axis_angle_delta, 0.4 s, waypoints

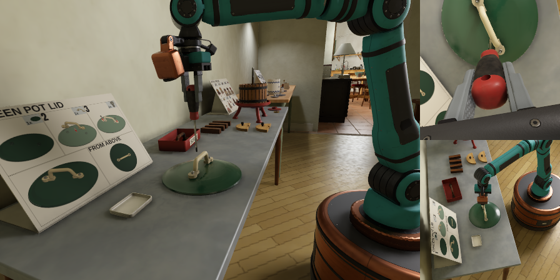R 782 -123 253, 0 0 -100, -63 77 0, 31. Camera 924 527 319, -27 -92 -28, -96 29 -5

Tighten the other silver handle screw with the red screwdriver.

position: 2.4 2.6 -0.1; rotation: 0.01 -0.01 1.00 49.9; gripper: 2.1
